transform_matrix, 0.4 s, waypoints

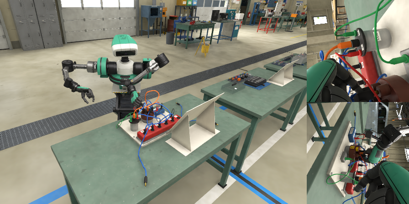R 466 -247 179, 66 40 -64, -42 90 12, 15, tips 15 26 124, 15 69 125, 6 43 74, -10 40 66, -21 39 59. L 496 158 145, 22 77 -60, -96 29 1, 4, tips 15 -32 124, 16 -58 125, 7 -45 63, -10 -43 56, -22 -42 51. Base. Camera 1808 142 917, -87 7 -48, 6 100 4
right matrix: -0.620 -0.424 0.660 0.466 -0.187 0.897 0.400 -0.247 -0.762 0.125 -0.635 0.179; gripper: 0.015; thumb: 0.015 0.026 0.124; index: 0.015 0.069 0.125; middle: 0.006 0.043 0.074; ring: -0.010 0.040 0.066; little: -0.021 0.039 0.059
left matrix: -0.182 -0.958 0.222 0.496 -0.571 0.287 0.769 0.158 -0.801 0.013 -0.599 0.145; gripper: 0.004; thumb: 0.015 -0.032 0.124; index: 0.016 -0.058 0.125; middle: 0.007 -0.045 0.063; ring: -0.010 -0.043 0.056; little: -0.022 -0.042 0.051
base: 0.000 0.000 0.000

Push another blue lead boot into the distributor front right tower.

right index: 0.014 0.069 0.125; middle: 0.006 0.044 0.074; ring: -0.010 0.040 0.065
left matrix: -0.184 -0.958 0.220 0.496 -0.571 0.286 0.769 0.158 -0.800 0.016 -0.600 0.137; gripper: 0.000; thumb: 0.018 -0.046 0.120; index: 0.018 -0.044 0.120; ring: -0.011 -0.043 0.055
